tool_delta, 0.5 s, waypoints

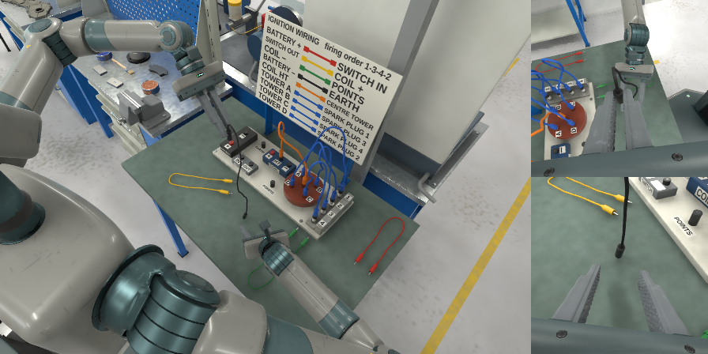R -40 956 517, -33 62 71, 94 11 33, 53. L -99 602 610, 46 71 -54, -77 1 -64, 11. Base. Camera 1005, 0 80 61, 100 -1 0

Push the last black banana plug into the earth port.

R519498550507509508482 L500500500500500500489 B500500500
